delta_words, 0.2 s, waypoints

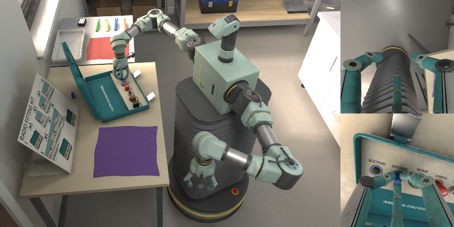R -267 1216 1427, -2 100 1, 17 1 -98, 13, tips 0 -13 146, 12 7 147, -13 8 146. L 135 1085 649, 0 100 0, -94 0 -35, 64, tips 0 40 147, 34 -20 147, -34 -20 147. Base. Camera 1259, 1 73 68, 100 -2 0

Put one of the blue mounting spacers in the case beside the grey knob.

R right 0 tipaway 0 open 2t500498500i502501500m498501500 L away 1 tipaway 0 open 1t500500500i501500500m499500500 B500501499
